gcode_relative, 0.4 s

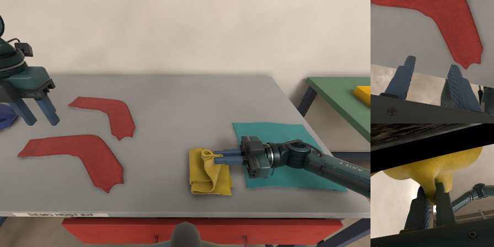R 422 -91 239, 0 100 -7, -100 0 0, 10. L 433 337 368, 0 0 -100, 0 -100 0, 45. Base. Head 0 41. Camera 114 0 636, 75 0 -66, 0 -100 0

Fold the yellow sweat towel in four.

T1 G91 G1 X0.0 Y-3.1 Z0.2 A0.1 B0.2 C0.0 S5.5
